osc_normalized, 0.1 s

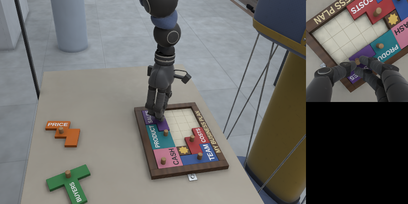R 571 -86 43, 6 9 -99, 80 59 10, 0, tips 0 -13 176, 15 14 179, -15 4 175. Camera 945 508 620, -40 -69 -61, -88 46 6

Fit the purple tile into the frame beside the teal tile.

[0.003, 0.001, -0.004, 0.000, 0.000, 0.000, 1.00, 0.000, 0.000, 0.000, 0.000, 0.000, 0.000, 0.000, 0.000, 0.000]
